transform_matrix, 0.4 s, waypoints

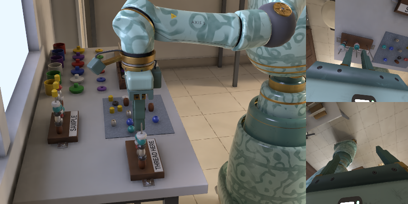R 334 -307 276, 0 0 -100, 0 -100 0, 110. L 515 570 104, 1 0 -100, 11 -99 0, 26. Camera 501 1329 520, -2 -90 -44, -100 2 -1
right matrix: 1.000 -0.002 0.000 0.334 -0.002 -1.000 0.000 -0.307 0.000 0.000 -1.000 0.276; gripper: 0.110
left matrix: 0.994 0.113 0.009 0.515 0.113 -0.994 -0.001 0.570 0.009 0.002 -1.000 0.104; gripper: 0.026

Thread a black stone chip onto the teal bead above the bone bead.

left matrix: 0.994 0.113 0.009 0.513 0.113 -0.994 -0.001 0.532 0.008 0.002 -1.000 0.183
